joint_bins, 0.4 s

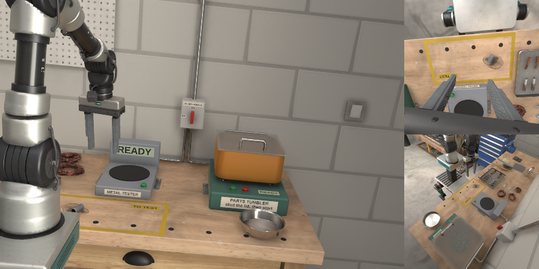R joints 6 0 -7 125 0 47 0, 390 -87 239, 13 -3 -99, 23 97 0, 70. Torso joints 273. Camera -882 -362 695, 96 -2 -29, 1 -100 10

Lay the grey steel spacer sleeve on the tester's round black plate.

102 149 138 165 89 58 227 106 128
